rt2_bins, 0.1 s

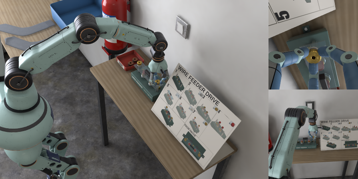R 607 -173 122, 2 -6 -100, -74 67 -6, 19, tips 0 -17 146, 16 9 146, -16 9 145. Base. Camera -75 -1178 1361, 32 60 -73, 88 -47 1

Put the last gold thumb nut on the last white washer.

0 128 128 128 126 124 95 247 128 128 128 128 128 128 128 128 128 128 128 128
